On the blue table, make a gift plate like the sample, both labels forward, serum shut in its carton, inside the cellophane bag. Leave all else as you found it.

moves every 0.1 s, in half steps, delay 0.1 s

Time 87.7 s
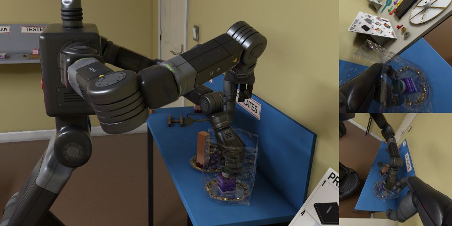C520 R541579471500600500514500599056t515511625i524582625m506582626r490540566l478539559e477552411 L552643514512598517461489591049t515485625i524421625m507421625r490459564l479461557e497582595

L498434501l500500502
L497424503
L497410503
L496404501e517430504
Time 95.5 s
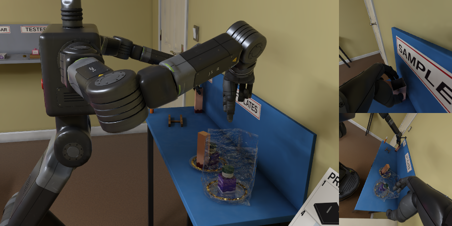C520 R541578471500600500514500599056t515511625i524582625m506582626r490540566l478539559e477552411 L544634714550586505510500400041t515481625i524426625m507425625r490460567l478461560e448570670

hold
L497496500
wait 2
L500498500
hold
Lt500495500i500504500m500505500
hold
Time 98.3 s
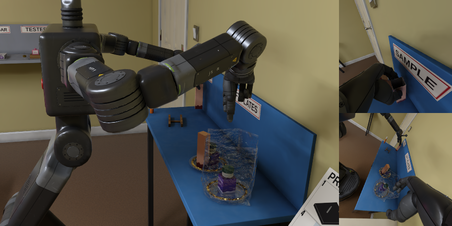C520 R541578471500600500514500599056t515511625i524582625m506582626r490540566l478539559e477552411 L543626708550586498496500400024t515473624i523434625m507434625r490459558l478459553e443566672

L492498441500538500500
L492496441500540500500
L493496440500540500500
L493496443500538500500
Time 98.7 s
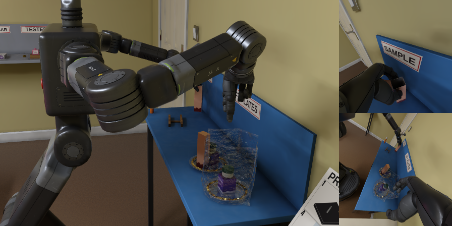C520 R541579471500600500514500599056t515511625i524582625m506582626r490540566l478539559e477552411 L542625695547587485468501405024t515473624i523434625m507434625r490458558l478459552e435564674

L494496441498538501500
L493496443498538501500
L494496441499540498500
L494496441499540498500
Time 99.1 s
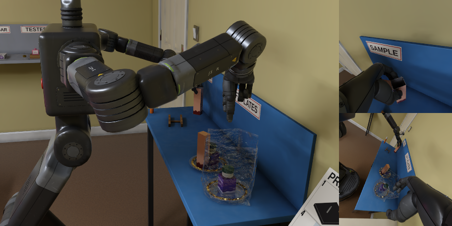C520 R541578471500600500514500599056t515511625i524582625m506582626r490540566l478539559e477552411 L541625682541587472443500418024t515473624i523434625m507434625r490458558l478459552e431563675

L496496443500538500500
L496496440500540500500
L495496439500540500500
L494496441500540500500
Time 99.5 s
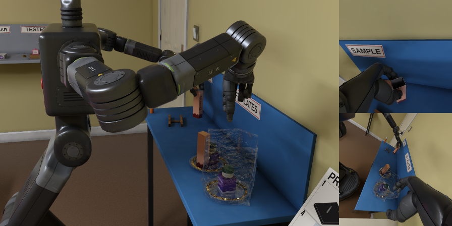C520 R541578471500600500514500599056t515511625i524582625m506582626r490540566l478539559e477552411 L539624670532587461422500437024t515473624i523434625m507434625r490458558l478459552e429562675

L494496441500540500500
L496496440500540500500e510494499
L496496437500540500500
L496496440500538500500
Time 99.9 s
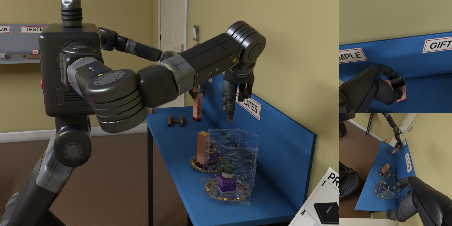C520 R541579471500600500514500599056t515511625i524582625m506582626r490540566l478539559e477552411 L538624657520587454408500461024t515473624i523434625m507434625r490458558l478459552e430562675

L495498439498540501500
L495496439500540500500
L495496439500540500500
L495498439500540500500
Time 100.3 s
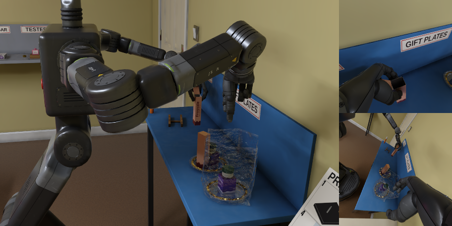C520 R541578471500600500514500599056t515511625i524582625m506582626r490540566l478539559e477552411 L537623644506587451401500488024t515473624i523434625m507434625r490458558l478459552e434563675

L496496440500538500500
L496496440500538500500
L496496440500538500500
L496496437500540500500
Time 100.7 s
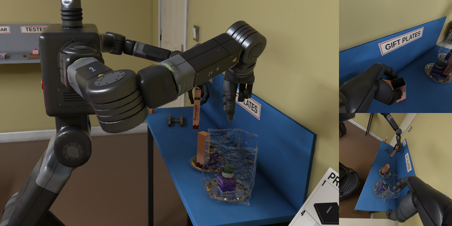C520 R541579471500600500514500599056t515511625i524582625m506582626r490540566l478539559e477552411 L536623629490587451402500520024t515473624i523434625m507434625r490458558l478459552e442567672

L495496439500540500500
L495496439497538500500e545510482
L495496439498538501500e548506479
L495496439500538500500e547506478
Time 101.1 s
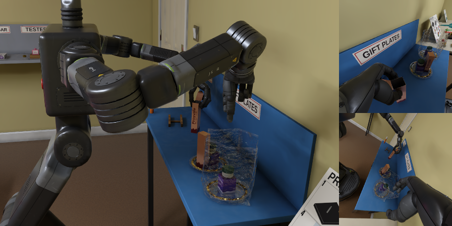C520 R541579471500600500514500599056t515511625i524582625m506582626r490540566l478539559e477552411 L535623618478586454410500543024t515473624i523434625m507434625r490458558l478459552e448569670

L495496439500538500500
L495498439500538500500
L496496440500538500500
L494496447500534500500
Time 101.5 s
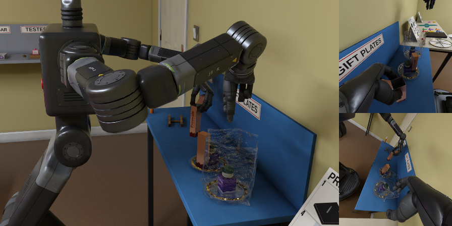C520 R541579471500600500514500599056t515511625i524582625m506582626r490540566l478539559e477552411 L533622604465586464428500569024t515473624i523434625m507434625r490458558l478459552e461571663

L495496467500520500500
hold
hold
L497498503499500498500
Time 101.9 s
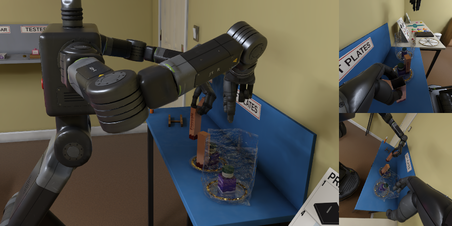C520 R541579471500600500514500599056t515511625i524582625m506582626r490540566l478539559e477552411 L533622600462586467434500575024t515473624i523434625m507434625r490458558l478459552e465572661

hold
hold
L497520503500498497500
L493542504500496497500
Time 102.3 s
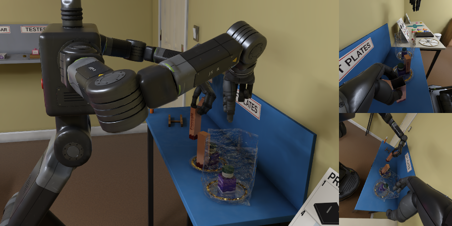C520 R541579471500600500514500599056t515511625i524582625m506582626r490540566l478539559e477552411 L533622600463587467434500575024t515473624i523434625m507434625r490458558l478459552e465572661

L491548505500496497500
L495538504e494512500
L497528503499498498500e499506498
L497520500
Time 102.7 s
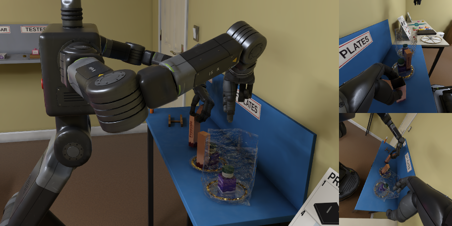C520 R541579471500600500514500599056t515511625i524582625m506582626r490540566l478539559e477552411 L532632600465587466433501574024t515473624i523434625m507434625r490458558l478459552e463576661

L497510500
hold
L498500501
Lt499493499i500502500m499505499r500499500
hold
Lt499496499i500501500m500502499
Lt500500499i500500499m501500500r500501500
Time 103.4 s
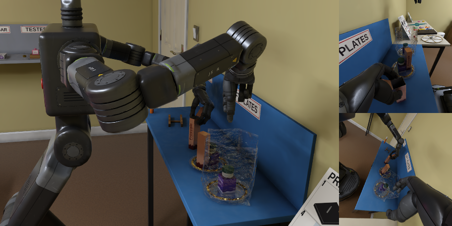C520 R541579471500600500514500599056t515511625i524582625m506582626r490540566l478539559e477552411 L532633600465587465432502574025t515473625i524433625m506434625r490458558l478459552e463576660

Lt500501500i500499500m501499500
Lt500502500i500498500m500498500
Lt500502500i500498500m500498500
Lt500503500i500497500m500497500
Lt500507500i500493500m500493500r500500502l501501502
Li500495501r500500504l501502503
Lt500504500i500496500r500501503l500501505
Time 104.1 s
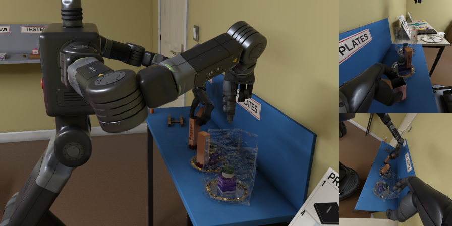C520 R541579471500600500514500599056t515511625i524582625m506582626r490540566l478539559e477552411 L532634600465587466432502574037t515479625i524427625m507427626r490459559l478460553e463576660

Li500499500r500500502
Lr500500502l501501503
Lm499500500r500500502l501501502
L502488506r500500502l501500502
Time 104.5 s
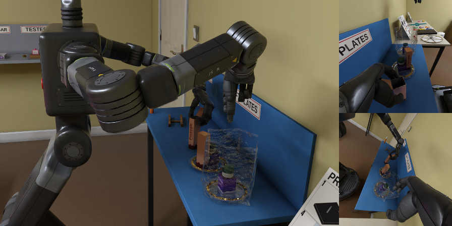C520 R541579471500600500514500599056t515511625i524582625m506582626r490540566l478539559e477552411 L532634600465587465432502574042t515482624i524425625m507425626r490459562l479461558e463576660

L510470512r500500502
L516454518r500500502
L518448518r500500502l500500501
L520448520
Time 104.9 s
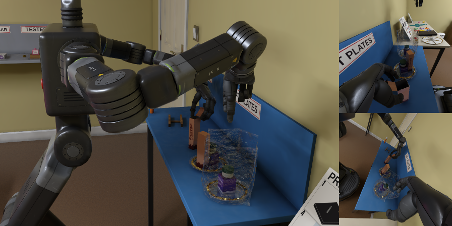C520 R541579471500600500514500599056t515511625i524582625m506582626r490540566l478539559e477552411 L535627603465587465432502573042t515482624i524425625m506425626r490459565l479461559e464575660

L518450518
L513462515
L504480507
hold
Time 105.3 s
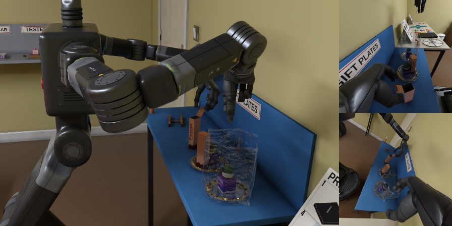C520 R541579471500600500514500599056t515511625i524582625m506582626r490540566l478539559e477552411 L538619606465587465432502573042t515482624i524425625m506425626r490459566l479461560e466571660

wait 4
L498500501
hold
L497500503
hold
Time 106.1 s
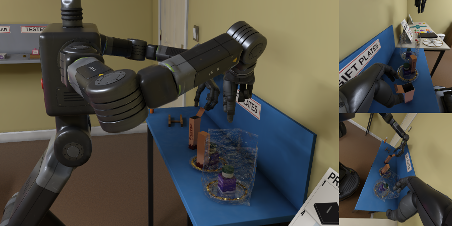C520 R541579471500600500514500599056t515511625i524582625m506582626r490540566l478539559e477552411 L538619606465587465432502574042t515482624i524425625m506425626r490459566l479461560e466571660

hold
hold
L490478513505492496500
L481462530509484492500
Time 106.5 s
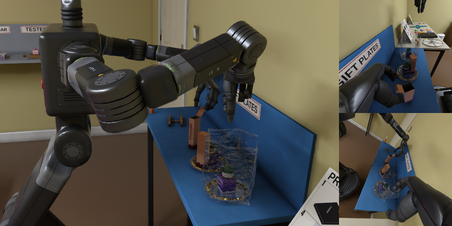C520 R541579471500600500514500599056t515511625i524582625m506582626r490540566l478539559e477552411 L538619606465587466432502573042t515482624i524425625m506425626r490459566l479461560e466571660

L463466561512476487500e424464553
L450484586514472488500e402466555
L442496598514472488500
L445502598515472490500
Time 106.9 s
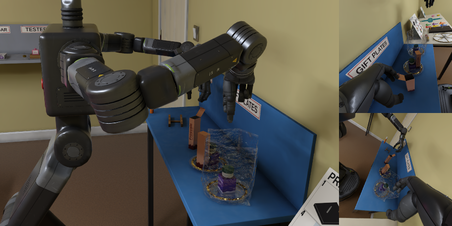C520 R541579471500600500514500599056t515511625i524582625m506582626r490540566l478539559e477552411 L531614620478593469420501560042t515482624i524425625m506425626r490459566l479461560e451565669

L445506598516472491500
L446504597516474491500
L445504595516474491500
L445504595518474493500
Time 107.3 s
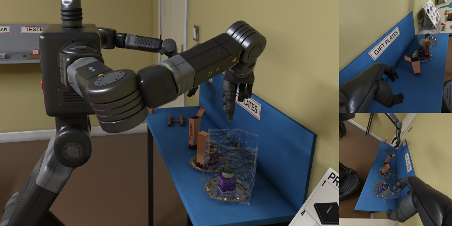C520 R541578471500600500514500599056t515511625i524582625m506582626r490540566l478539559e477552411 L520615641490597477410501543042t515482624i524425625m506425626r490459566l479461560e430561676

L446506597517472496500
L448506595517474496500
L449506594517474496500
L448506595519474497500
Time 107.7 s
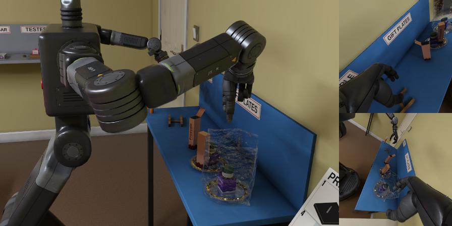C520 R541578471500600500514500599056t515511625i524582625m506582626r490540566l478539559e477552411 L508616661498599488403501525042t515482624i524425625m506425626r490459566l479461560e412556676

L449506594519474497500
L449506594520472499500
L449506594518472500500
L449506597518472500500e460490490
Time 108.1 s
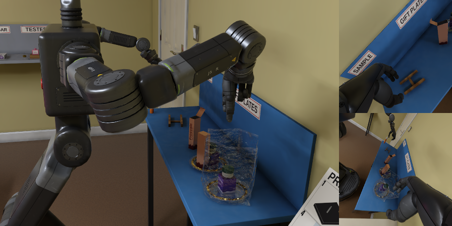C520 R541578471500600500514500599056t515511625i524582625m506582626r490540566l478539559e477552411 L496618684501600503400500503042t515482624i524425625m506425626r490459566l479461560e398550673

L450506596520474501500
L453504593520474501500
L456506583517476504500
L465504567513480502500
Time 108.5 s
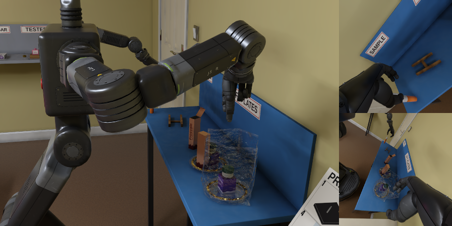C520 R541578471500600500514500599056t515511625i524582625m506582626r490540566l478539559e477552411 L486620703498599516401500485042t515482624i524425625m506425626r490459566l479461560e392548671

L479502540
L493500514504496502500
hold
hold
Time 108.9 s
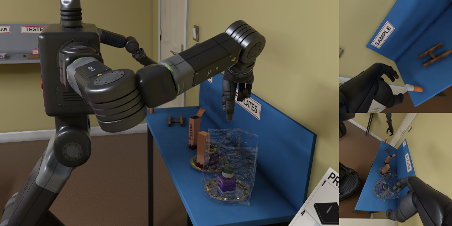C520 R541578471500600500514500599056t515511625i524582625m506582626r490540566l478539559e477552411 L483620709496598519402500479042t515482624i524425625m506425626r490459566l479461560e392548671

hold
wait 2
L504498499
L506498498
hold
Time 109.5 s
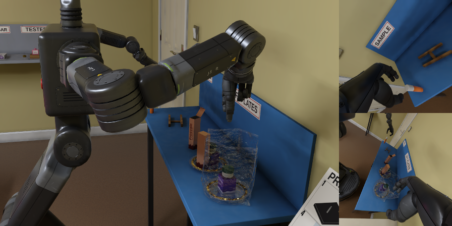C520 R541578471500600500514500599056t515511625i524582625m506582626r490540566l478539559e477552411 L483620708496598519402500480042t515482624i524425625m506425626r490459566l479461560e392548671

hold
hold
L500520500
L500538500
L501546502
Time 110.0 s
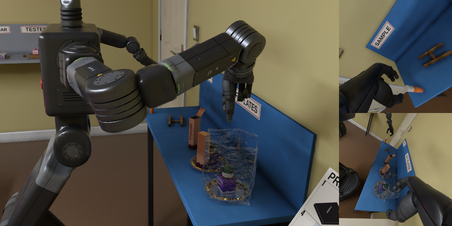C520 R541578471500600500514500599056t515511625i524582625m506582626r490540566l478539559e477552411 L483623708496598519402500480042t515482624i524425625m506425626r490459566l479461560e393548672

L501544502499500498500
L502540499
L499536498
L500522500
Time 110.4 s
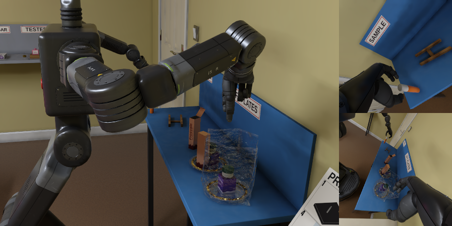C520 R541578471500600500514500599056t515511625i524582625m506582626r490540566l478539559e477552411 L483631709496598518402500480042t515482624i524425625m506425626r490459566l479461560e395549673

L502508499
hold
hold
hold
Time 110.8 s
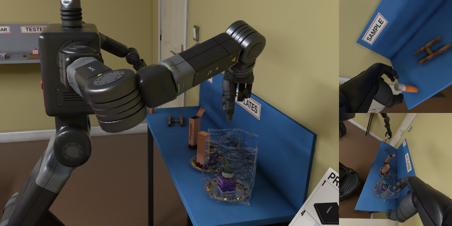C520 R541578471500600500514500599056t515511625i524582625m506582626r490540566l478539559e477552411 L483634709496598518402500480042t515482624i524425625m506425626r490459566l479461560e397550673

hold
hold
L500498500
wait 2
Lt500497500i500502500m500503500
Lt500495500i500505500m500506500
Lt500495500
Lt500495500i500505500m500506500
Lt500496500i500505500m500506500
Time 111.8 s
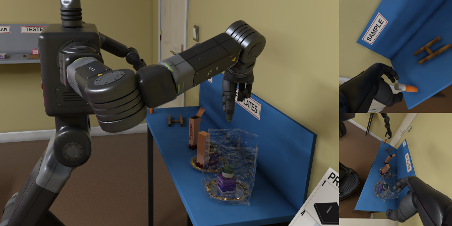C520 R541578471500600500514500599056t515511625i524582625m506582626r490540566l478539559e477552411 L483634709496598518402500480033t515478624i524429625m506430626r490459566l479461560e396550673

Lt500496500m500506500
Lt500495500i500505500m500506500
Lt500495500i500505500m500506500
Lt500495500i500505500m500506500
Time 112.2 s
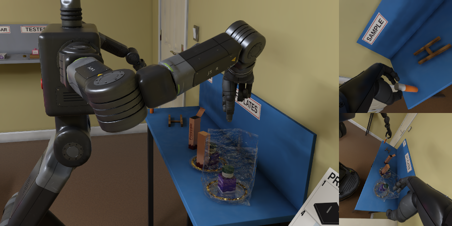C520 R541578471500600500514500599056t515511625i524582625m506582626r490540566l478539559e477552411 L483634709496598518402500480022t515473625i524434625m506437626r490459566l479461560e396550673

Lt500495500i500505500m500506500
Lt499500500i500505500m500501499
Li500505500
Lt500493498i499501499m500504498
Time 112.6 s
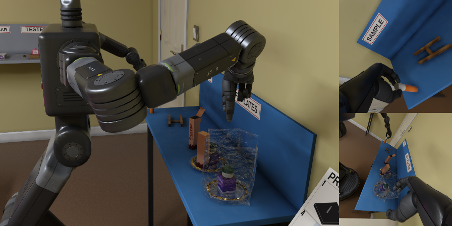C520 R541578471500600500514500599056t515511625i524582625m506582626r490540566l478539559e477552411 L483634709496598518402500480015t515471625i524440626m506441626r490459566l479461560e396550673

Lt501488497i499501499m500506498r500500498l500499498
Lt502487497i499501499r500500497l501500497
Lt501489497i499503499m500506498l501500497
Li499504499r500500497l501499497
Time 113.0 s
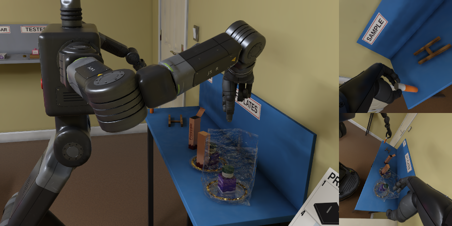C520 R541578471500600500514500599056t515511625i524582625m506582626r490540566l478539559e477552411 L483634709496598518402500480014t515469625i524440625m506441626r490459564l479461558e396550673

Lr500500497l501500497
hold
Li500505498r500500497l500500498
L503486497t501489497m500507497l500500498
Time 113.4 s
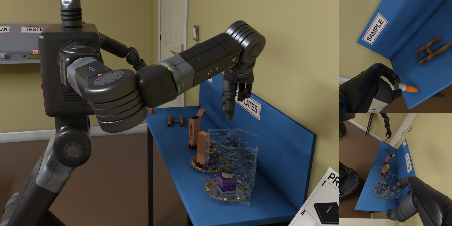C520 R541578471500600500514500599056t515511625i524582625m506582626r490540566l478539559e477552411 L483634709496598518402500480014t515469624i523440626m506441626r490459560l479461555e396550673

L503466492500502500500r500499497l500500498
L514452470502510499500l500499498
L524450439501520502500
L536452416500528500500t500487496r499499499
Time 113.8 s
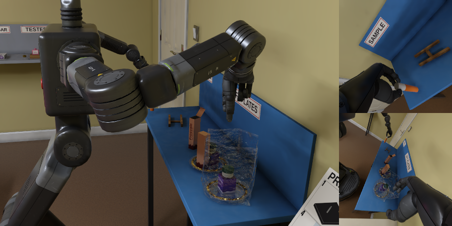C520 R541578471500600500514500599056t515511625i524582625m506582626r490540566l478539559e477552411 L484628706497598519402500482014t516469625i524440625m507441626r490459557l479460552e394549672

L541452407500530500500i499505498m499508497l500499499e497506500
L543452402500532500500r500499499
L541452401500532500500r500499499l500499499
L541454404498532501500
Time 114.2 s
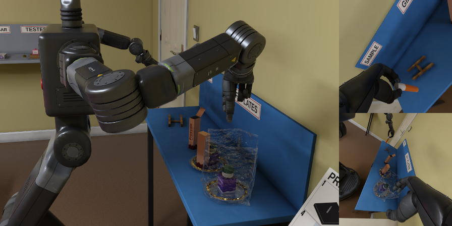C520 R541578471500600500514500599056t515511625i524582625m506582626r490540566l478539559e477553411 L493617685502598520400500506013t516469624i524440625m506442626r490458556l478459551e395549672

L541454404498532501500
L541454404500532500500
L540454405500530500500
L541454404497532500500
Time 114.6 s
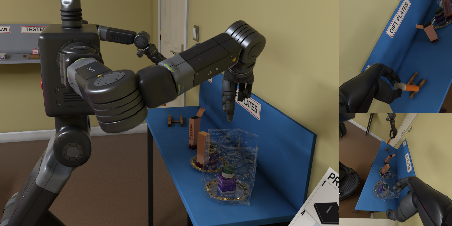C520 R541578471500600500514500599056t515511625i524582625m506582626r490540566l478539559e477553411 L502608665506598519404500529013t516469624i524440625m506442626r490457556l478458551e402552674

L541454404497532500500
L543454402500532500500
L541456404500532500500
L541458404500532500500e580506505
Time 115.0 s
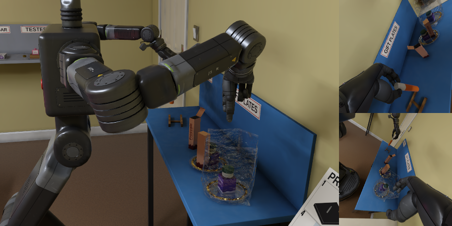C520 R541578471500600500514500599056t515511625i524582625m506582626r490540566l478539559e477553411 L510600647509598517412500548013t516469624i524440625m506442626r490457556l478458551e412554676

L541464401500530500500
L542474398500530500500
L542488398498532501500
L543498397497532500500
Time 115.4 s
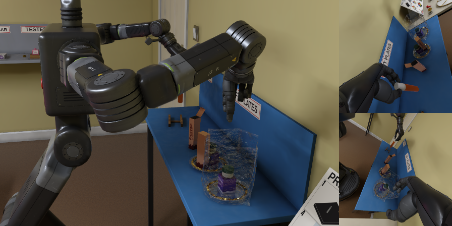C520 R541578471500600500514500599056t515511625i524582625m506582626r490540566l478539559e477552411 L519593627513598515425499566013t516469624i524440625m506442626r490457556l478458551e430556676

L544508398499530498500e597510472
L538516406499526498500e585508469
L533516419499522498500
L521512445500514500500
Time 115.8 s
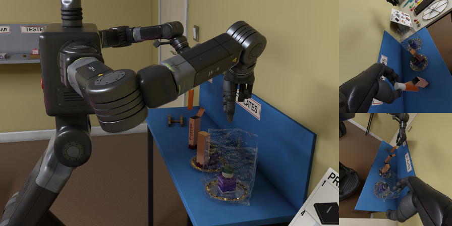C520 R541578471500600500514500599056t515511625i524582625m506582626r490540566l478539559e477552411 L529594603516598511443500582013t516469624i524440625m506442626r490457556l478458551e454559669

L509504477500506500500
hold
hold
hold
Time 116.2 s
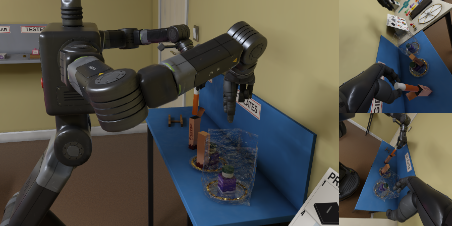C520 R541579471500600500514500599056t515511625i524582625m506582626r490540566l478539559e477552411 L531596598516598510446500584013t516469624i524440625m506442626r490457556l478458551e457560667

hold
hold
L497498503
hold
hold
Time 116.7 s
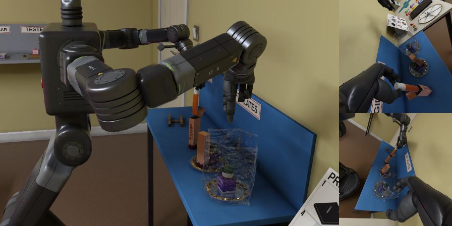C520 R541579471500600500514500599056t515511625i524582625m506582626r490540566l478539559e477552411 L531596598516598510446500584013t516469624i524440625m506442626r490457556l478458551e457560667

hold
L498518504500500494500
L498538504501500492500
L497550505502500493500
L498548504
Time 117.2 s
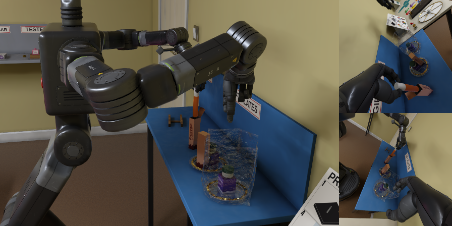C520 R541579471500600500514500599056t515511625i524582625m506582626r490540566l478539559e477552411 L531600599519598511446501584013t516469624i524440625m506442626r490457556l478458551e455561668

L498548501
L500548500
L498548501
L498548501
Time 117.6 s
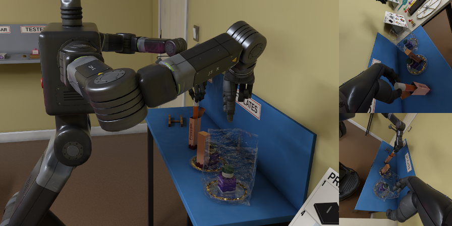C520 R541579471500600500514500599056t515511625i524582625m506582626r490540566l478539559e477552411 L531610599520597511446501584013t516469624i524440625m506442626r490457556l478458551e454566668

L498548501
L497546500
L498540501
L498530501e500508500
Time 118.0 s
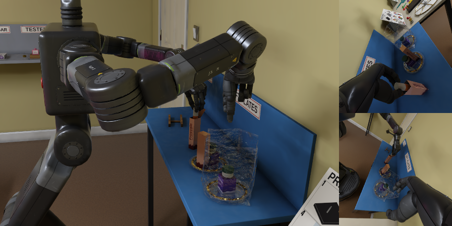C520 R541579471500600500514500599056t515511625i524582625m506582626r490540566l478539559e477552411 L531621599520597511446501584013t516469624i524440625m506442626r490457556l478458551e453571667

L498522501e501502502
L497518503
L498508501
hold
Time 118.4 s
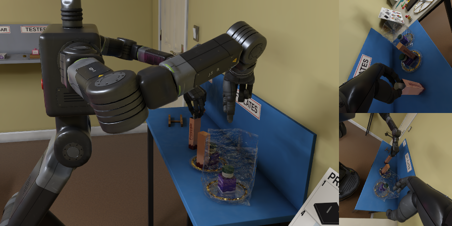C520 R541579471500600500514500599056t515511625i524582625m506582626r490540566l478539559e477553411 L531626599520597511446502584013t516469624i524440625m506442626r490457556l478458551e453572667

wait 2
Lt500493499i499502500m500504499
Lt500499500i500500501m500501500
Lt500501500i500499500m500499500
Lt500501499i500498499m500498499
